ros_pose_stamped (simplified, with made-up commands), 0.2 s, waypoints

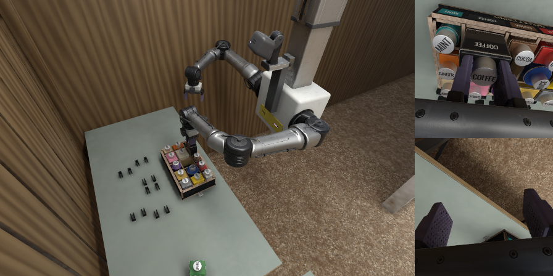R 379 -419 173, 0 0 -100, -85 52 0, 94. L 513 -77 150, -1 1 -100, -12 99 1, 30. Camera 727 715 961, -26 -67 -70, -93 36 0
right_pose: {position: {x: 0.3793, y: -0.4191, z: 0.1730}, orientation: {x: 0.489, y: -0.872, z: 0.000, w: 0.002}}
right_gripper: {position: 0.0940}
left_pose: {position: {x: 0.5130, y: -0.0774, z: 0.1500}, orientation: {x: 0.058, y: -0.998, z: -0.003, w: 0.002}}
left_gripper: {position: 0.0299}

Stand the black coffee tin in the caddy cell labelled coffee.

right_pose: {position: {x: 0.3795, y: -0.4193, z: 0.1731}, orientation: {x: 0.489, y: -0.872, z: 0.000, w: 0.002}}
left_pose: {position: {x: 0.5130, y: -0.0774, z: 0.1332}, orientation: {x: 0.058, y: -0.998, z: -0.003, w: 0.002}}
left_gripper: {position: 0.0000}
